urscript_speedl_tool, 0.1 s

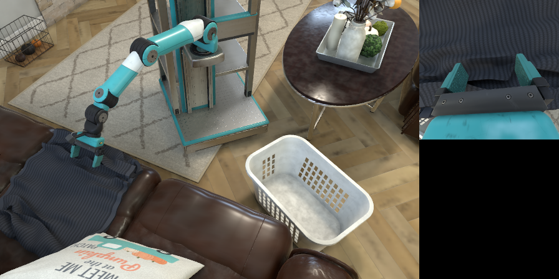R -518 1043 810, -33 77 -55, -91 -9 41, 94. Camera 1627, -2 76 65, 100 2 0

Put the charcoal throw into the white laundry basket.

speedl(in_tool([-0.028, -0.004, 0.033, 0.00, 0.00, 0.00]), a=5)
rq_move(0)
